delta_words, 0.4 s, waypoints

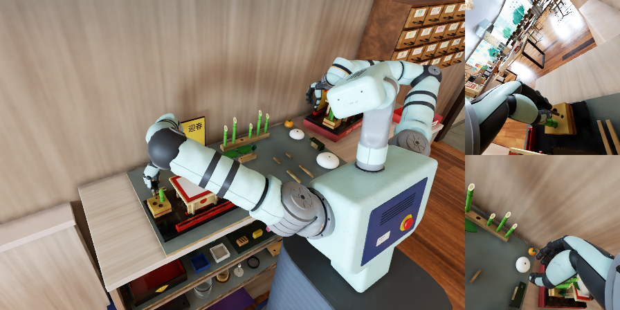R 351 527 1021, 0 100 0, -29 0 96, 26, tips 13 20 104, 20 58 105, 5 59 105. L -221 670 663, 4 100 -4, 41 2 91, 0, tips 13 -35 104, 21 -46 106, 5 -42 105. Base. Camera 1584, 3 62 78, 100 -5 0

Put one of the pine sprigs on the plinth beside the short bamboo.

R right 0 close 1t500500500i500499501m500500500 L down 7 tipaway 0t503491497i498508497m500501500
